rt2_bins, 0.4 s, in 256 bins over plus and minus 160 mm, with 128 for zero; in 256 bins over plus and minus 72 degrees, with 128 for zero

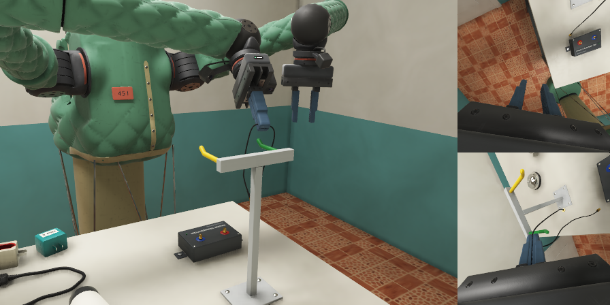R 817 -46 1098, 66 -26 -71, -66 26 -71, 0. L 731 169 1077, 0 0 -100, -64 -77 0, 30. Camera 1289 -499 1220, -75 60 -27, 62 79 2

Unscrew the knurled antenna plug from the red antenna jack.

0 150 118 118 134 125 133 255 128 128 128 128 128 128 186
